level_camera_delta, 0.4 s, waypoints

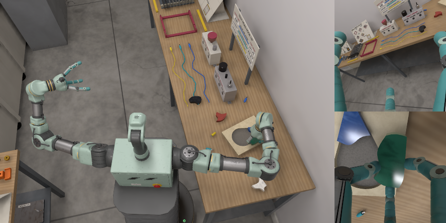R 447 1502 711, 0 100 0, 4 0 -100, 46, tips 0 -25 146, 29 16 146, -30 17 146. L -518 1139 929, 85 25 47, 47 7 -88, 142, tips 0 82 147, 71 -41 147, -71 -41 147. Base. Camera 1575, -4 85 52, 100 5 0

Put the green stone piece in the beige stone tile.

R471513525500457500485t500509497i490493496m510494497 L499500500500500500500 B500500500
